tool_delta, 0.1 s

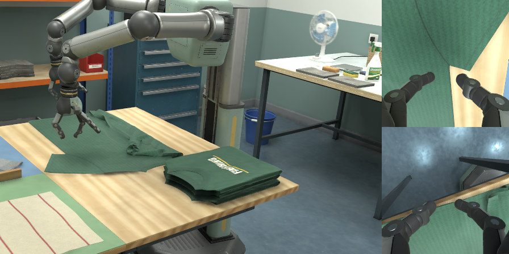R -539 646 2232, 14 99 7, 89 -15 42, 27, tips 0 -23 145, 23 102 129, 0 22 147, -23 103 129. L -399 648 1743, 1 100 0, -90 0 -44, 31, tips 0 25 145, 23 -103 129, 0 -23 147, -23 -102 129. Base. Camera 733, 2 32 95, 100 -8 0

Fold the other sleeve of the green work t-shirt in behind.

R500501500500500500501t500500500i500500500m500500500r500500500 L500499499500500500499t500500500i500500500m500500500r500500500 B520507484
